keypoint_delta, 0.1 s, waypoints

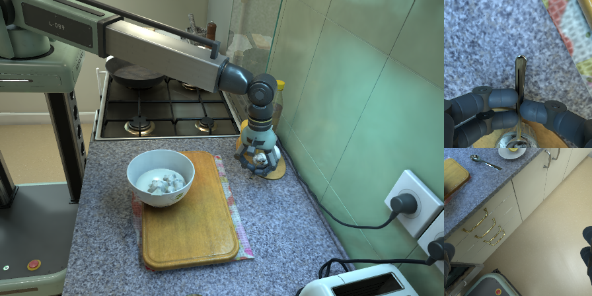R -594 250 341, 57 78 -25, -52 10 -85, 126, tips 0 -75 146, 12 74 147, -12 74 147. L 162 555 635, 12 99 -5, -92 13 38, 1, tips 0 10 129, 12 -8 130, -12 -7 131. Camera 600, 8 61 79, 99 -12 0

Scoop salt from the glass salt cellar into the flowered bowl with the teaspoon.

R500500500 L493505486509497528499500529t500497498i500503498m500501499
